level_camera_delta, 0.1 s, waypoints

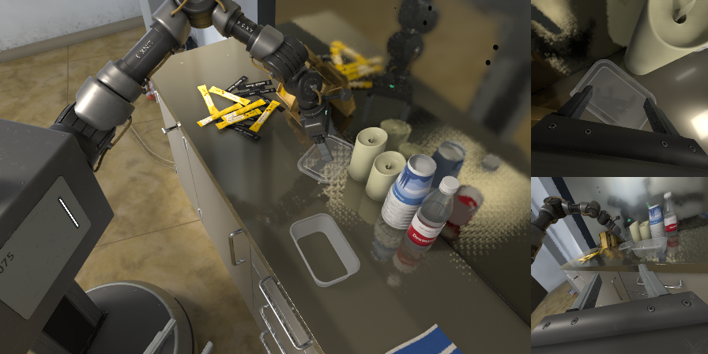R -131 704 224, 46 5 88, 88 13 -47, 66. L 178 763 755, 43 90 -8, -19 0 -98, 90. Camera 821, 0 77 64, 100 0 0

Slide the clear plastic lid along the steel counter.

R504514533511504513460 L494525498499507498500
